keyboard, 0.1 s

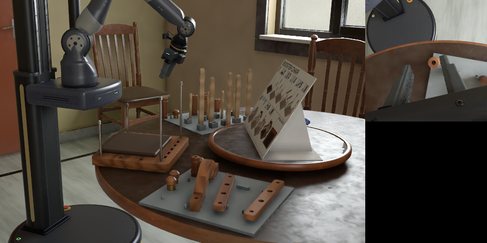R -70 335 1917, -39 90 20, 48 1 88, 41. Base. Camera 535, 0 27 96, 100 -1 0

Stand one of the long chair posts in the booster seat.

> a1 f17 w2
